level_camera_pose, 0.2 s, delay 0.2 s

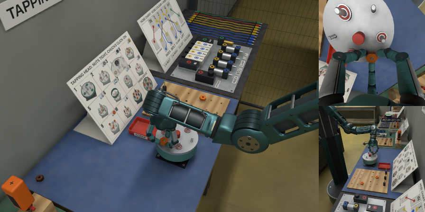R 15 750 636, 0 100 -1, -40 -1 -92, 33, tips 0 -25 151, 21 12 151, -21 12 151. Base. Camera 846, 0 68 73, 100 1 0
R504688409500600499460499408033t500500500i500500500m500500500 B500500500

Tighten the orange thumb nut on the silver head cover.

R503688409500600499460499408028t500507502i495497502m497502502
